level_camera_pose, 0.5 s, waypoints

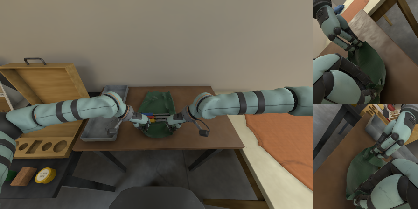R 68 441 236, -2 100 0, -98 -2 18, 0, tips 13 32 105, 19 41 105, 4 38 106. L -62 441 238, 2 100 0, -99 2 -17, 0, tips 13 -35 103, 17 -46 104, 3 -44 104. Base. Head 0 39. Camera 481, 0 75 66, 100 0 0
R517610309498600500402498518000t500500500i500500500m500500500 L484610310502600500401502483000t500500500i500500500m500500500 B500500500 E500500

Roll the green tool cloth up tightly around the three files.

R520605315498597476402503518000t501516495i498490496m500495497 L481606316502597476402497483000t501492497i500507497m500501500
